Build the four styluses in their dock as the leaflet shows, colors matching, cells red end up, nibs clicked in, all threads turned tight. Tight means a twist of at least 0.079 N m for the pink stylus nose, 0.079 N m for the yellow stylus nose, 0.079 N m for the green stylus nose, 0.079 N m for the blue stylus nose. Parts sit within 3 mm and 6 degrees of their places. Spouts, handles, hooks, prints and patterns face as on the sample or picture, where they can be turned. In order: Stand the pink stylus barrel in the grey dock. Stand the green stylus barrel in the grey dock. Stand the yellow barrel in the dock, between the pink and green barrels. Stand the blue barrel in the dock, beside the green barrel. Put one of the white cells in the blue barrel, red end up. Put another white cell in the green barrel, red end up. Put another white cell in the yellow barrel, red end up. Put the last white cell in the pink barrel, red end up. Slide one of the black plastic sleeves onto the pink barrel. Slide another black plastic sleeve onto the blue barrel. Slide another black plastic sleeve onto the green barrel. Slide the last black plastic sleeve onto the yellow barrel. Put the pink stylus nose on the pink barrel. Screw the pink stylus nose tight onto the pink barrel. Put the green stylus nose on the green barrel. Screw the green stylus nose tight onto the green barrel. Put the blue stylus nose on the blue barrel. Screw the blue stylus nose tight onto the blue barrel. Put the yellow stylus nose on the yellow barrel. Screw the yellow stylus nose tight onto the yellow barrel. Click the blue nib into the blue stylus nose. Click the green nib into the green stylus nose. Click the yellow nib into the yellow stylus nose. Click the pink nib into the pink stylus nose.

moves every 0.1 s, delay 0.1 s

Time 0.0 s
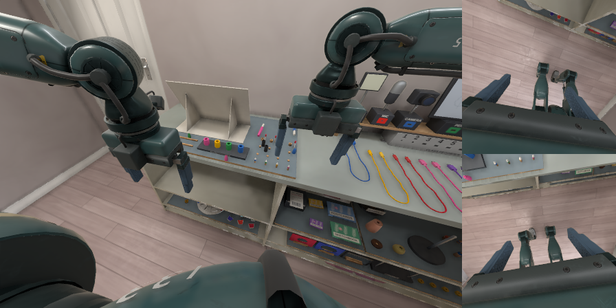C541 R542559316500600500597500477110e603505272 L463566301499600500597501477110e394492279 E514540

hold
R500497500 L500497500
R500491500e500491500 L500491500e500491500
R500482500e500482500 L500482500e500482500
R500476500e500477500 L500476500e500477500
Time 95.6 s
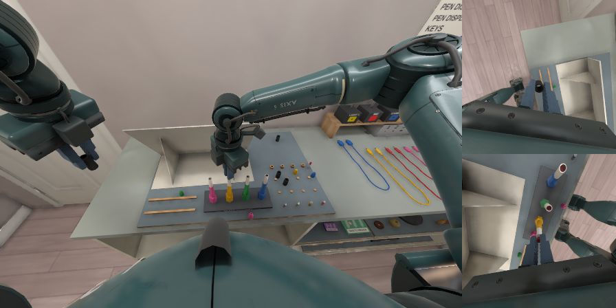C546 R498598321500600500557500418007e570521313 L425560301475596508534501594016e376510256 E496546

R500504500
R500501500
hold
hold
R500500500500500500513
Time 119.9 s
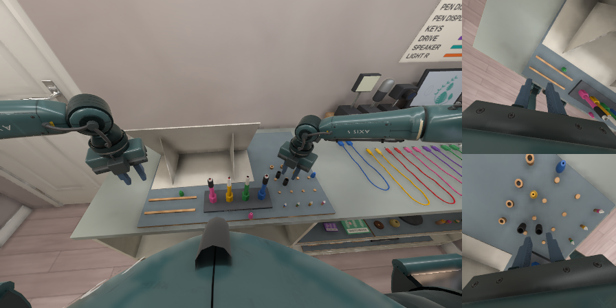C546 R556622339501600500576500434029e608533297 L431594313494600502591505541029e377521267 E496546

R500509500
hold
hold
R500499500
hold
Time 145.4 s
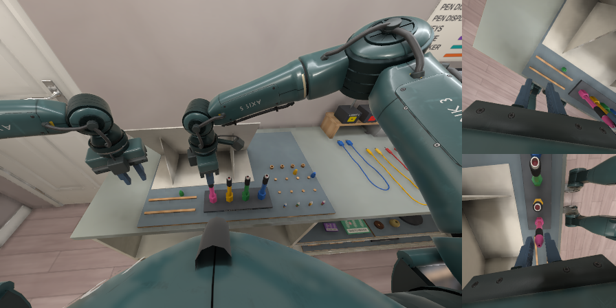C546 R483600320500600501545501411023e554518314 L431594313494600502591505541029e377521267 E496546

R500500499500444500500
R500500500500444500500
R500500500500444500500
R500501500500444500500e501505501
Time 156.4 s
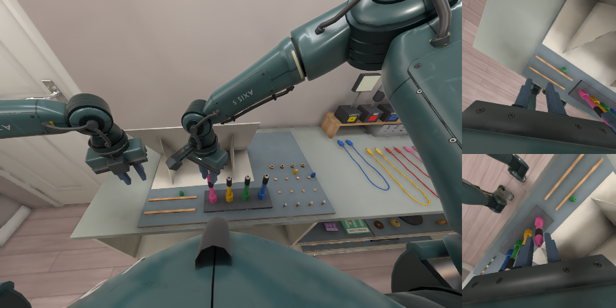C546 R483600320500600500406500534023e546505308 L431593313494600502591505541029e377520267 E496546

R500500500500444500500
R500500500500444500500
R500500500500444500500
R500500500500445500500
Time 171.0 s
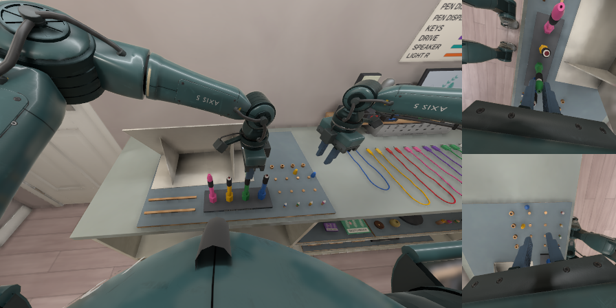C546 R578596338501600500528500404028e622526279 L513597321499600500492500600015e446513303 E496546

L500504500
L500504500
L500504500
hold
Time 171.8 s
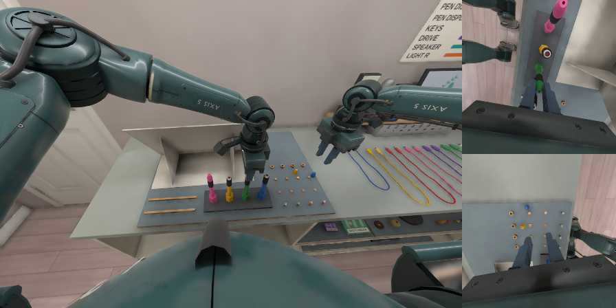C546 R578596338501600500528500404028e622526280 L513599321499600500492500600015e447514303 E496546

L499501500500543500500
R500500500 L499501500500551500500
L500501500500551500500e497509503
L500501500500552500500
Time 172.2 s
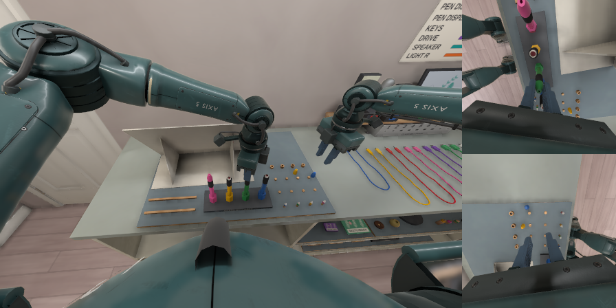C546 R578596338501600500528500404028e622526279 L513599321499600500549501587016e445518304 E496546

L500501500500552500500
R500500500 L500501500500551500500
L500501500500551500500e498505501
L500501500500552500500
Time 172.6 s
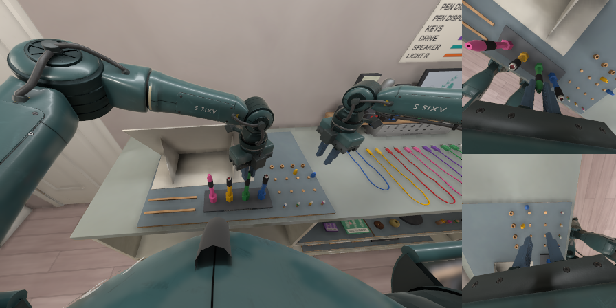C546 R578596338501600500528500404028e622526279 L513599321499600500596501529016e443522305 E496546

L500501500500552500500
L500500500500551500500
L500500500500551500500
L500500500500552500500
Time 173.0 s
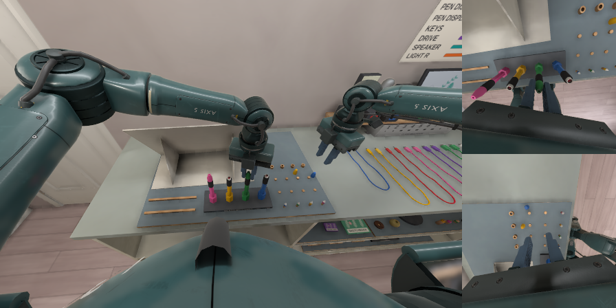C546 R578596338501600500528500404028e622526279 L513599321499600500589501454016e442525306 E496546

L500500500500548500510
L500500500500534500507
L500500500500515500500
L500500500500485500500e501494499
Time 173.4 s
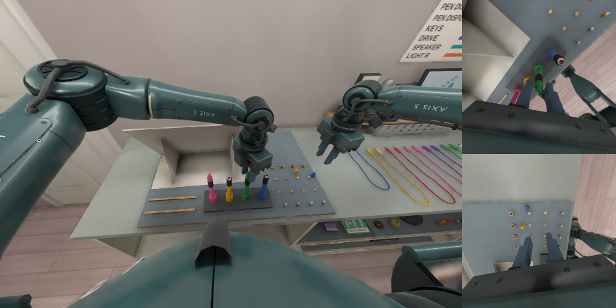C546 R578596338501600500528500404028e622526279 L513599321499600500549500413023e441527306 E496546

L500500500500458500500
L500500500500446500500
L500500500500444500500
L500500500500444500500
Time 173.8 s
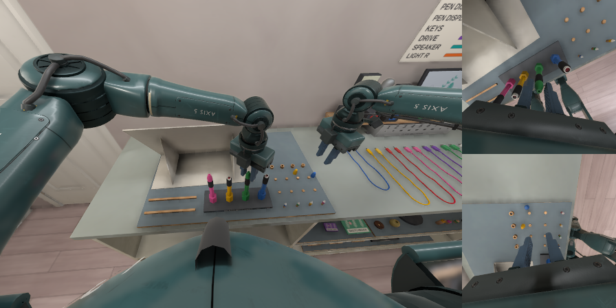C546 R578596338501600500528500404028e622526279 L513599321499600500584501446023e442525306 E496546

L500500500500443500500e503491498
L500500500500444500500
L500500500500445500500
L500499500500444500500
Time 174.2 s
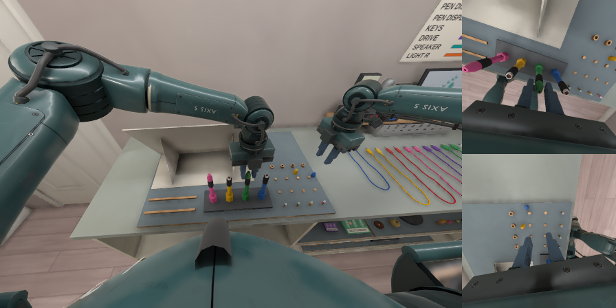C546 R578596338501600500528500404028e622526279 L513599321499600500596501527023e443521305 E496546

L500499500500444500500e504488497
L500500500500445500500
L500500500500444500500
L500500500500444500500
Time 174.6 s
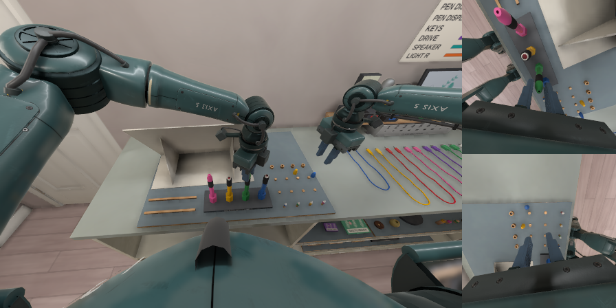C546 R578596338501600500528500404028e622526279 L513599321499600500536501593023e445517304 E496546

L500500500500444500500e506488496
L501500500500444500500
L501500500500444500500
L500500500500445500500
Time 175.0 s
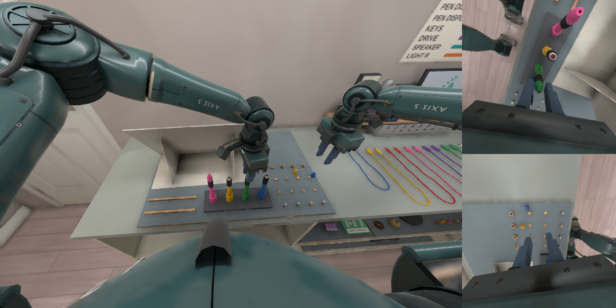C546 R578596338501600500528500404028e622526279 L513599321499600500464500593023e448513302 E496546

L500500500500445500500e508487494
L500500500500444500500
L500499500500444500500
L500499500500444500500
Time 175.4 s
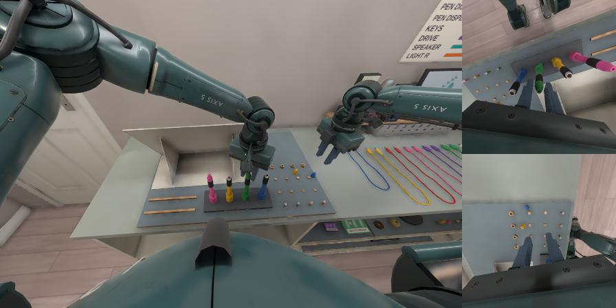C546 R578596338501600500528500404028e622526279 L513599321499600499403499526023e452506299 E496546

L500500500500447500497e506493496
L500501499500458500500
L500500499500476500497e498503502
L500500500500509500500
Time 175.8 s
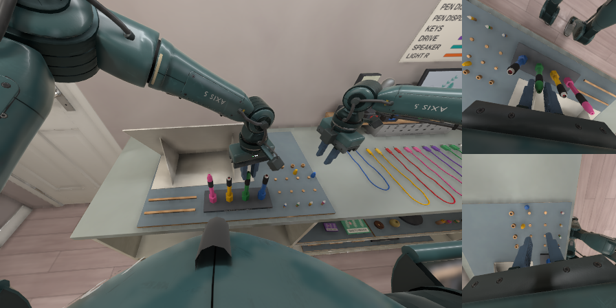C546 R578596338501600500528500404028e622526279 L513599321499600500409499459017e453505298 E496546

L499500500500539500497
L499500500500553500500
L500500501500555500500
L500500501500556500500
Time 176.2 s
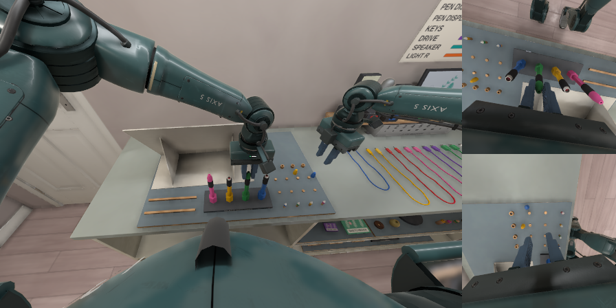C546 R578596338501600500528500404028e622526279 L513599321499600500400499503016e450509301 E496546

L500501500500556500500
L500501500500557500500
L500500500500557500500
L500500500500556500500
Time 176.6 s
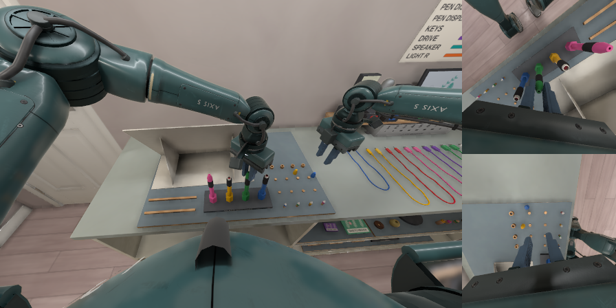C546 R578596338501600500528500404028e622526279 L513599321499600499436500576016e446515303 E496546

L500501500500556500500
L500501500500556499500
L500501500500555499500
L500501500500555500500e498505501
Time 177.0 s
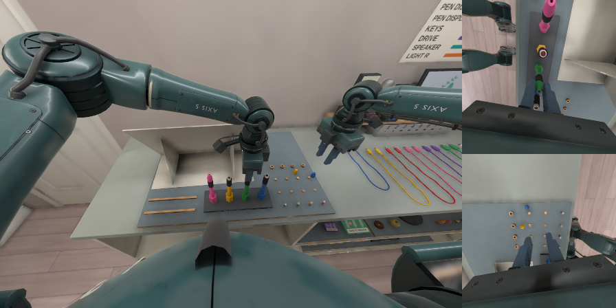C546 R578596338501600500528500404028e622526279 L513599321499600500524500597016e443521305 E496546

L500501500500556500500
L500501500500557500500
L500501500500556500500
L500501500500555500500
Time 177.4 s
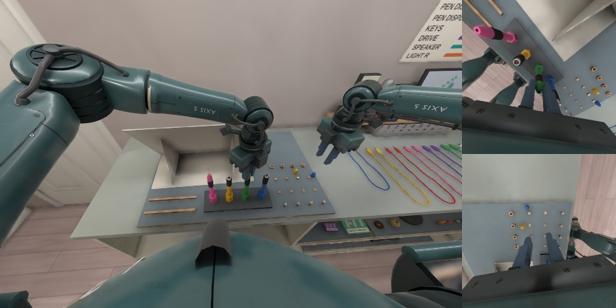C546 R578596338501600500528500404028e622526279 L513599321499600500588501547016e442524305 E496546

L500501499500556500500
L500501500500556500500
L500501500500556500500
L500501500500556500500e500505501
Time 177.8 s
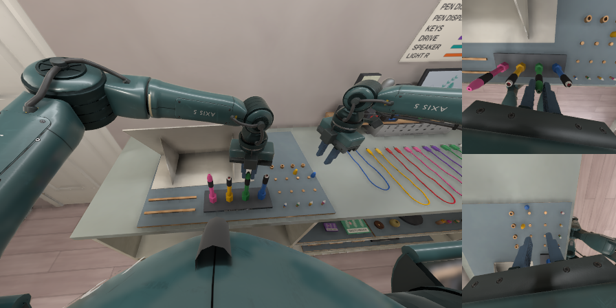C546 R578596338501600500528500404028e622526279 L513599321499600500597501477016e442527306 E496546

L500501500500553500507
L500501500500542500500
L500501500500528500500
L500500500500514500500
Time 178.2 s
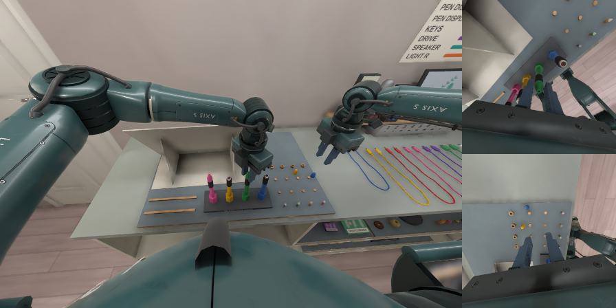C546 R578597338501600500528500404028e622526279 L513600321499600500552500414023e441529306 E496546

L500500500500505500500
hold
hold
hold
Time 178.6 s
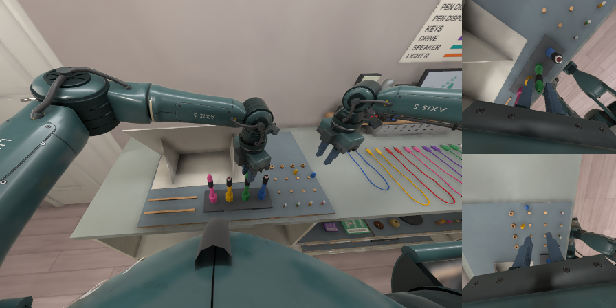C546 R578596338501600500528500404028e622526279 L513600321499600500544500410023e441530306 E496546

hold
L500500500500477500500
L500499500500453500500e502493499
L500499499500444500500
L500500499500445500500
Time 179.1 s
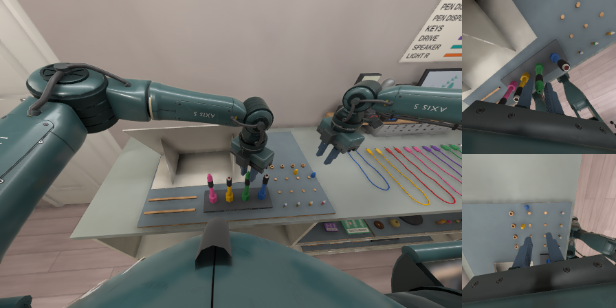C546 R578596338501600500528500404028e622526279 L513599321499600500579501438023e441528306 E496546

L500500500500445500500
L500500500500444500500
L500500500500444500500e504492499
L500500500500445500500
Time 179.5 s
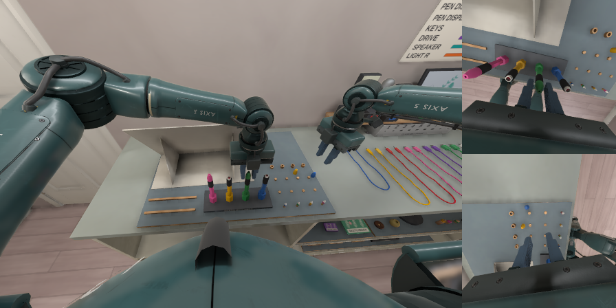C546 R578596338501600500528500404028e622526279 L513599321499600500599501516023e442526306 E496546

L500500501500444500500
L500500500499444500500
L500499500500444500500e503491498
L500500500500444500500
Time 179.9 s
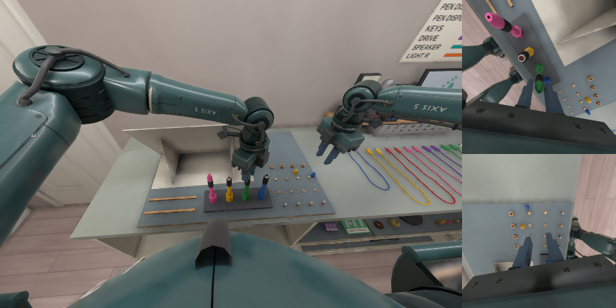C546 R578596338501600500528500404028e622526279 L513599321499600499554501584023e443523305 E496546

L501500500500445500500
L500500500500445500500e505488497
L500500500500444500500
L500499500500444500500
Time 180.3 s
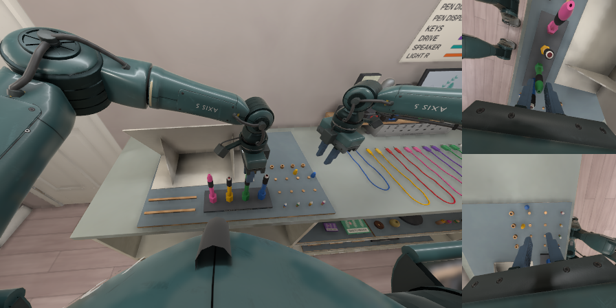C546 R578596338501600500528500404028e622526279 L513599321499600500475500597023e445519304 E496546

L500500500500444500500
L500500500500444500500
L501500500500444500500
L500499500500445500500e509486494
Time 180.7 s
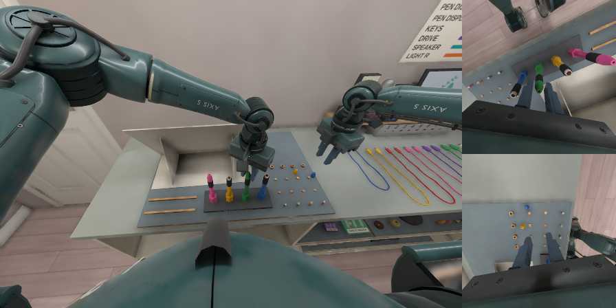C546 R578596338501600500528500404028e622526279 L513599321499600500411500546023e447514303 E496546

L500500500500444500500
L500500500500446500497
L500500500500458500500
L500500500500476500500
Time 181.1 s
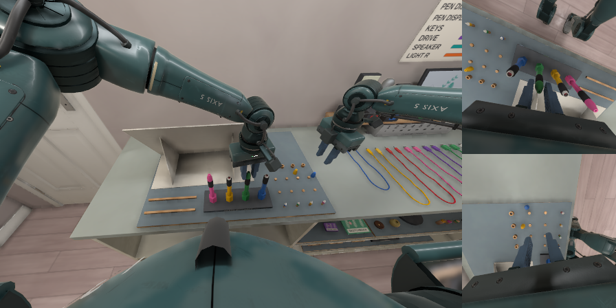C546 R578596338501600500528500404028e622526279 L513599321499600500405499468020e450508300 E496546

L500500499500509500497
L500500500500539500500
L500500500500554500497
L500500501500556500500
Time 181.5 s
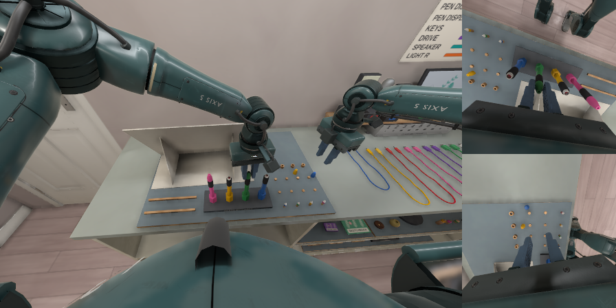C546 R578596338501600500528500404028e622526279 L513599321499600500400499504016e449510301 E496546

L500500500500556500500
L500500500500556500500
L500500500500556500500e496508503
L500501500500556500500
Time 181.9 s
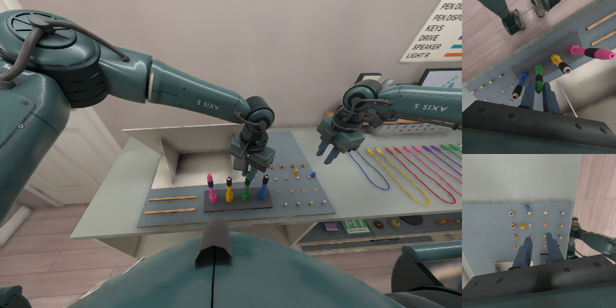C546 R578596338501600500528500404028e622526279 L513599321499600499428500569016e446515303 E496546

L500501500500556500500
L500501500500556500500
L500500500500556500500
L500500500500556499500
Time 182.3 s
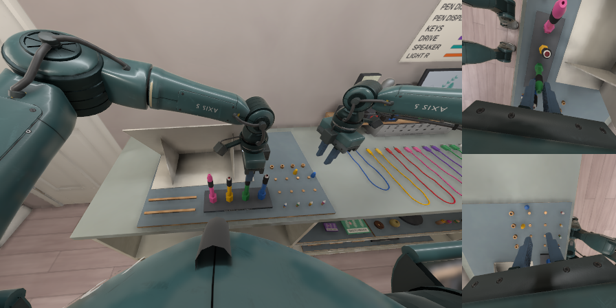C546 R578596338501600500528500404028e622526279 L513599321499600500513500599016e444520305 E496546

L500501500500556499500
L500501500500556500500e498505501
L500501500500556500500
L500501500500556500500
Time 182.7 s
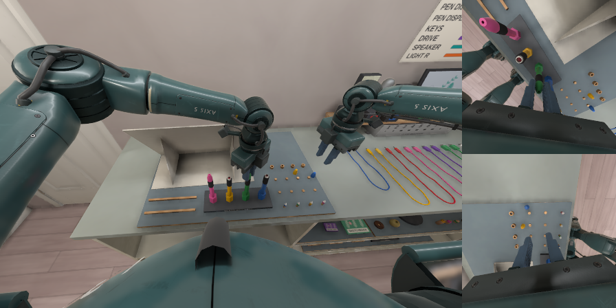C546 R578596338501600500528500404028e622526279 L513599321499600500583501556016e443523305 E496546

L500501500500556500500
L500501500500556500500
L500501500500555500500
L500501500500556500500
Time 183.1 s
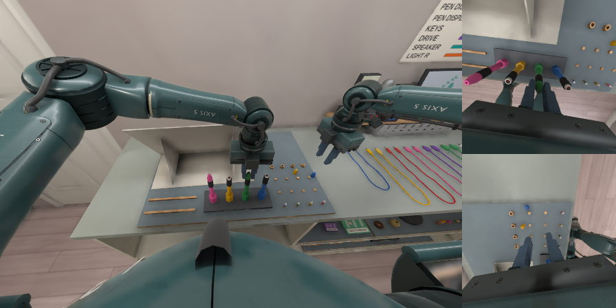C546 R578596338501600500528500404028e622526279 L513599321499600500599501488016e442526306 E496546

L500501500500556500500
L500501500500553500507e499502500
L500501500500542500500
L500500500500524500500
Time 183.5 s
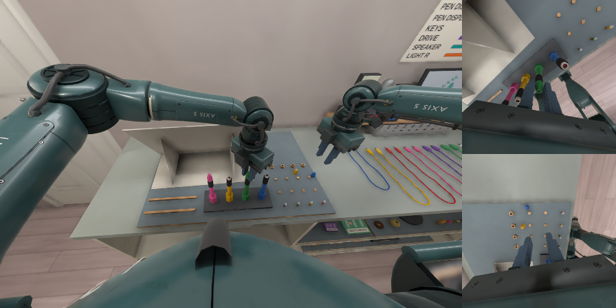C546 R578596338501600500528500404028e622526279 L513599321499600500561500420023e441528306 E496546

L500499500500491500500
L500500500500461500500
L500500500500447500500
L500500500500444500500
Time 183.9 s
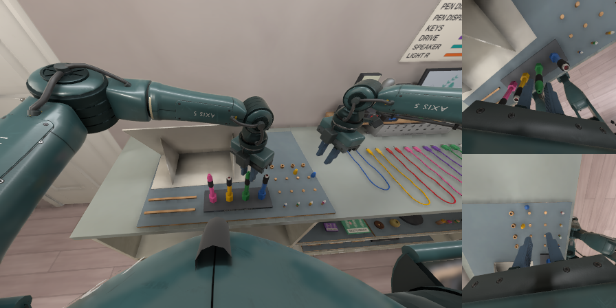C546 R578596338501600500528500404028e622526279 L513599321499600500578500438023e441528306 E496546

L500500500500444500500
L500500500500444500500e503491499
L500500500500444500500
L500499500500444500500
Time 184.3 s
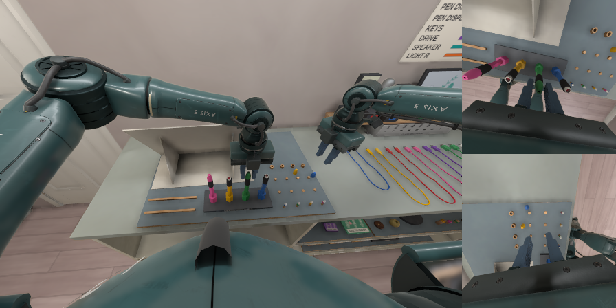C546 R578596338501600500528500404028e622526279 L513600321499600500596501527023e442525306 E496546

L500500500500445500500
L500500500500444500500
L500500500500444500500e504491498
L500500500500444500500
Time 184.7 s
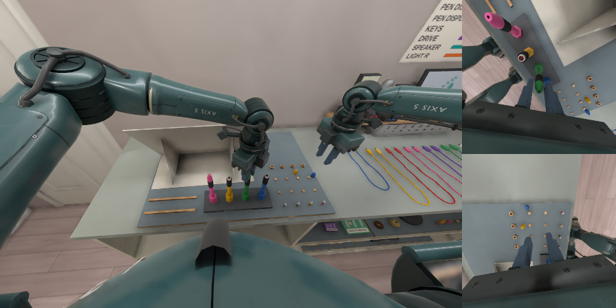C546 R578596338501600500528500404028e622526279 L513600321499600500554501584023e443523305 E496546

L500500499500445500500
L500500500500444500500
L500500500500444500500e505489497
L501499500500444500500
